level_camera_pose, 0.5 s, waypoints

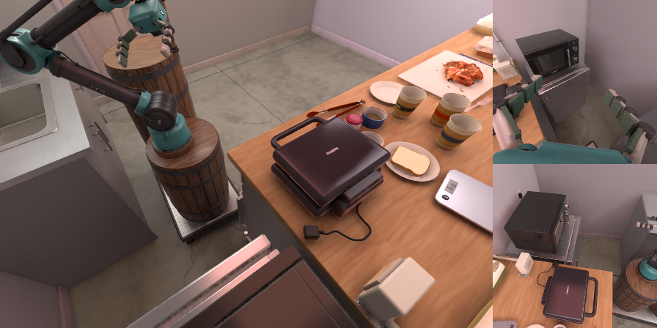R -267 276 558, 0 40 -92, -97 23 10, 116. Camera 647, -2 78 62, 100 3 0
R433569389500540408403523510116

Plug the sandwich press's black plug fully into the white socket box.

R437571385500544410405527514116
